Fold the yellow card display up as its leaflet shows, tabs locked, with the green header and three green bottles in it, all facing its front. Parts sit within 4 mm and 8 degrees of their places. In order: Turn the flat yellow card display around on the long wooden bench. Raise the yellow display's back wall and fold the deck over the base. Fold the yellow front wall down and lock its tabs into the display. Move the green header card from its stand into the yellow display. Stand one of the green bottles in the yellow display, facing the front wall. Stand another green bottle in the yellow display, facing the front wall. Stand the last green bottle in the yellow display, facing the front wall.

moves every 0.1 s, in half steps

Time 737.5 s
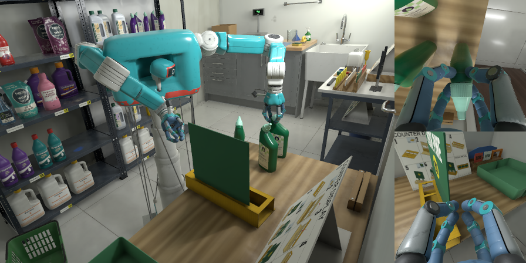C526 R471614466537528411427567491011t500488623i512500623m500512623r488500623e421550470 L573623510500600500475500597025t500518622i517500622m500480623r478500623e586555580

L500460500
L500452503t500475484
L500450503
L499456501
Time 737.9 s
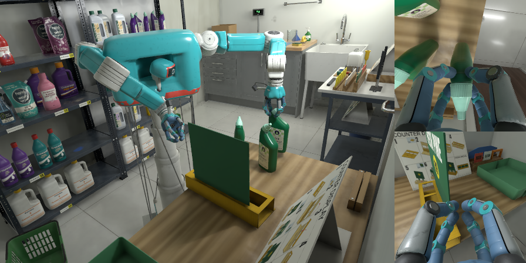C526 R471614466537528411427567491011t500488623i512500623m500512623r488500623e421550470 L573616510500600500475500597025t500518622i517500622m500480623r478500623e586551581

L499472501
hold
hold
hold
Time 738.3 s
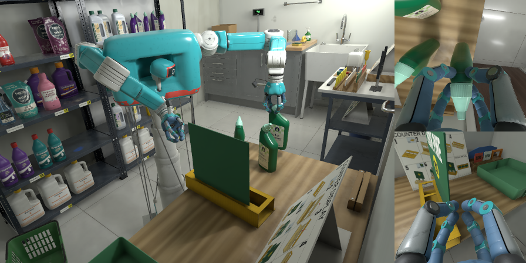C526 R471614466537528411427567491011t500488623i512500623m500512623r488500623e421550470 L573612510500600500475500597025t500518622i517500622m500480623r478500623e586549581

R485486481520504495500 L493482504499496499500
R471474462542510489500 L484464506499490499500
R461466454560518486500 L473440508501480499500
R458462460573526485500 L464424514501470499500
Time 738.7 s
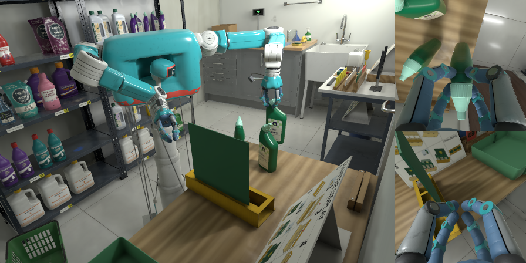C526 R465610458531555422433571523011t500488623i512500623m500512623r488500623e406542462 L569603511500600500464500593025t500518622i517500622m500480623r478500623e586546581

R456456472577534487500 L457404518499458499500
R454456485577540490500 L449390521499448499500
R455456500575544494500 L445384523500438500500
R457460515574548501500 L439384519500430500500i467499475m501539469r539499472
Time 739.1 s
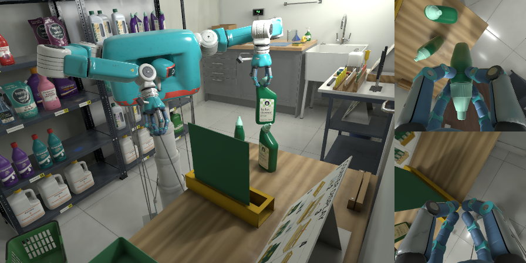C526 R455601456517589458455545577011t500488623i512500623m500512623r488500623e383533456 L557580515500600500429501570025t500518622i517500622m500480623r478500623e586536582

R463464528568548506500 L433390512500426500500e498470464
R467468538560544510500 L426400505500422500500i467499475r539499472
R469472541549538513500 L415416493501422501500i467499475m501539469r538499472
R475476538536530513500 L406436479500422500500i467499475m501539469r538499472e487480399
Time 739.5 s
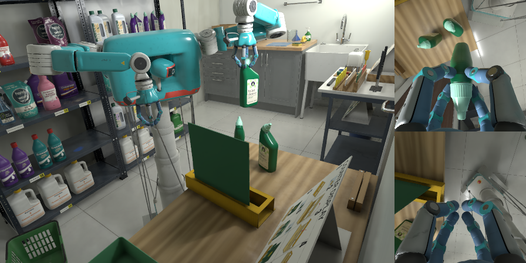C526 R448596464504600491479509597011t500488623i512500623m500512623r488500623e376531456 L543562516500600500404500527025t500518622i517500622m500480623r478500623e585532570

R486486526521516508500 L403458466500422500500i467499475m501539469r539499471e474456399
L400476458500422500500i467498475m501539469r539499471e466456399
L398496449500420500500i467498475m501539469r539498471e459474392
L404514444499420501500i467498475m501539469r539498472e453488397
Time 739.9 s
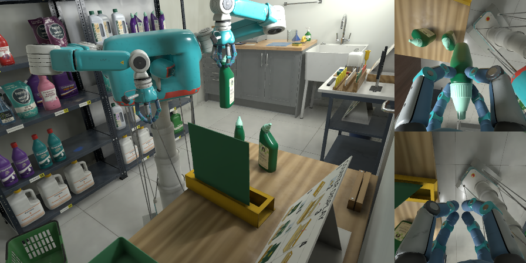C526 R447594467500600500486500599011t500488623i512500623m500512623r488500623e376531456 L518558505500600500408500462025t500518622i517500622m500480623r478500623e577524546

L418534442499424501500i467498475m501539469r539498471
L435552446500430500500i467498475m501539469r539498471
L453570448500430500500i467498475m501539469r539498471
L470586449499430501500i467498476m501539469r539498472
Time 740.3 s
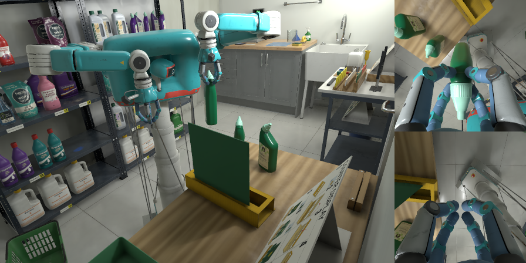C526 R447594467500600500486500599011t500488623i512500623m500512623r488500623e376531456 L506570494501600500436500424025t500518622i517500622m500480623r478500623e568527529

L488598451499432501500i467498476m501539469r539498472
L504600456499438501500i467498476m501539469r539498472
L508590455500448500500i467498475m501539468r539498471
L504572451500458500500i467498475m501539468r539498471
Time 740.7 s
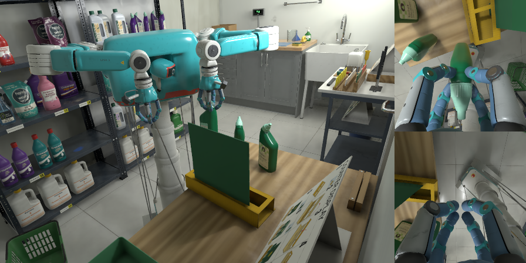C526 R447594467500600500485500599011t500488623i512500623m500512623r488500623e376531456 L506595481500600500481500402025t500518622i517500622m500480623r478500623e565539523

L496548439499464501500i467498475m501539469r539498471
L488530427499470501500i467498476m501539469r539498472
L481512423499482501500i467498475m501539469r539498471
L480502427500492500500i467498475m501539469r539498471
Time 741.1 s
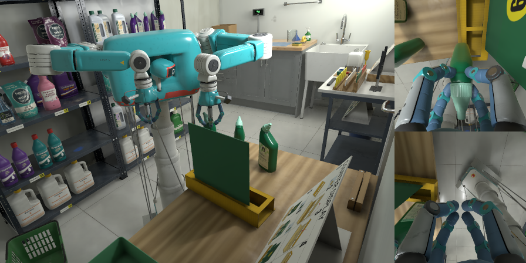C526 R447594467500600500485500599011t500488623i512500623m500512623r488500623e376531456 L503602465500600500499500400025t500518622i517500622m500480623r478500623e557545516

L482498441i467497476m501539469r539498471
L487496458i467497476m501539469r539498472
L494494478i467497476m501539469r539498472
Li467497476m501539469r539497472
